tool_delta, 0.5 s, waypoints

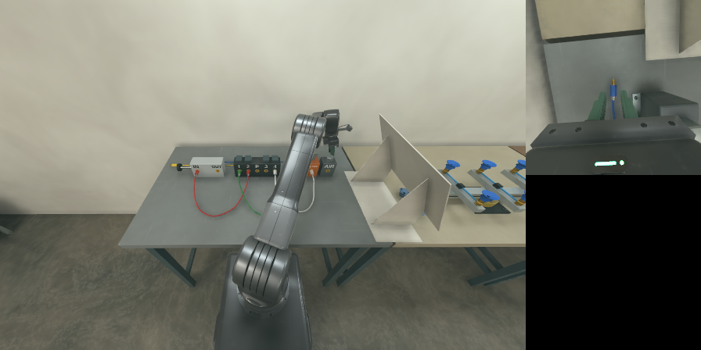R 400 630 820, 26 97 0, 0 0 -100, 26. Base. Head 0 45. Camera 708, 0 71 71, 100 0 0

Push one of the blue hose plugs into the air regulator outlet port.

R484498560497500509500 B500500500
